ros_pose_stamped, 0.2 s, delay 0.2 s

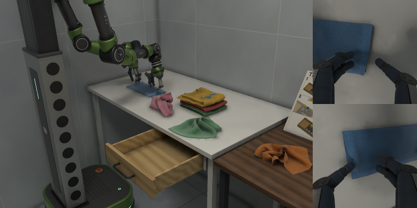R 503 -87 828, 5 33 -94, 0 94 33, 44, tips 0 -31 145, 12 30 146, -12 30 146. L 506 146 820, 3 -7 -100, 0 100 -7, 43, tips 0 31 146, 12 -30 147, -12 -30 147. Base. Camera -584 -1572 1479, 55 74 -38, 79 -61 -5
right_pose: {position: {x: 0.5025, y: -0.0866, z: 0.8277}, orientation: {x: 0.005, y: 0.985, z: 0.168, w: 0.025}}
right_gripper: {position: 0.0436}
right_thumb: {thumb_x: 0.0000, thumb_y: -0.0311, thumb_z: 0.1453}
right_index: {index_x: 0.0115, index_y: 0.0296, index_z: 0.1464}
right_middle: {middle_x: -0.0115, middle_y: 0.0295, middle_z: 0.1464}
left_pose: {position: {x: 0.5057, y: 0.1464, z: 0.8204}, orientation: {x: -0.002, y: 0.999, z: -0.034, w: 0.016}}
left_gripper: {position: 0.0432}
left_thumb: {thumb_x: 0.0000, thumb_y: 0.0307, thumb_z: 0.1456}
left_index: {index_x: 0.0115, index_y: -0.0295, index_z: 0.1467}
left_middle: {middle_x: -0.0115, middle_y: -0.0297, middle_z: 0.1469}
base: {forward: 0.0000, left: 0.0000, turn_left: 0.000}

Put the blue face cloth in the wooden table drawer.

right_pose: {position: {x: 0.5025, y: -0.0877, z: 0.8300}, orientation: {x: 0.004, y: 0.984, z: 0.179, w: 0.025}}
right_gripper: {position: 0.0441}
right_thumb: {thumb_x: 0.0000, thumb_y: -0.0314, thumb_z: 0.1453}
right_index: {index_x: 0.0115, index_y: 0.0299, index_z: 0.1463}
right_middle: {middle_x: -0.0115, middle_y: 0.0298, middle_z: 0.1463}
left_pose: {position: {x: 0.5056, y: 0.1433, z: 0.8207}, orientation: {x: -0.002, y: 1.000, z: -0.025, w: 0.016}}
left_gripper: {position: 0.0437}
left_thumb: {thumb_x: 0.0000, thumb_y: 0.0301, thumb_z: 0.1457}
left_middle: {middle_x: -0.0115, middle_y: -0.0300, middle_z: 0.1468}
base: {forward: -0.0001, left: -0.0001, turn_left: 0.000}
